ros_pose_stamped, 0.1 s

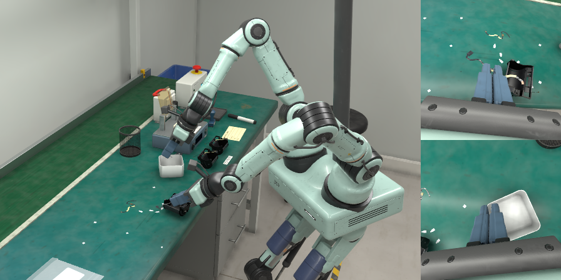R 367 -313 858, 44 -23 -87, -50 -87 -3, 5. L 443 -27 850, 53 -63 -57, -77 -64 0, 6. Camera 985 1323 1774, -39 -81 -44, -91 41 4
right_pose: {position: {x: 0.3668, y: -0.3131, z: 0.8576}, orientation: {x: 0.932, y: -0.254, z: 0.252, w: 0.053}}
right_gripper: {position: 0.0053}
left_pose: {position: {x: 0.4432, y: -0.0267, z: 0.8505}, orientation: {x: 0.804, y: -0.375, z: 0.419, w: 0.194}}
left_gripper: {position: 0.0061}

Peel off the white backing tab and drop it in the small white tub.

right_pose: {position: {x: 0.3500, y: -0.3408, z: 0.8540}, orientation: {x: 0.940, y: -0.189, z: 0.277, w: 0.057}}
right_gripper: {position: 0.0046}
left_pose: {position: {x: 0.4431, y: -0.0266, z: 0.8503}, orientation: {x: 0.804, y: -0.375, z: 0.419, w: 0.194}}
left_gripper: {position: 0.0050}
